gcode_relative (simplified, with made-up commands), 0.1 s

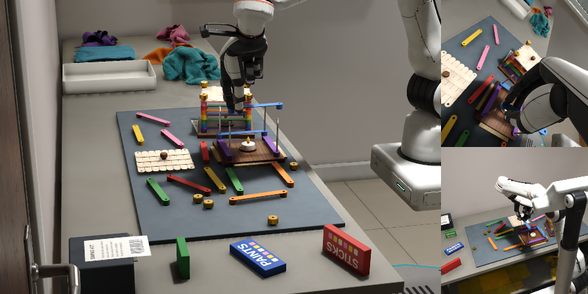R 602 29 169, -5 5 -100, 2 -100 -6, 12, tips 21 49 177, 33 83 178, 9 82 178, -15 61 80, -31 59 73. Base. Camera 981 1706 711, -18 -92 -36, -98 20 0

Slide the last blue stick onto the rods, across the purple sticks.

G91 G1 X1.3 Y3.7 Z-6.3 A0.8 B-0.4 C0.3 S0.0
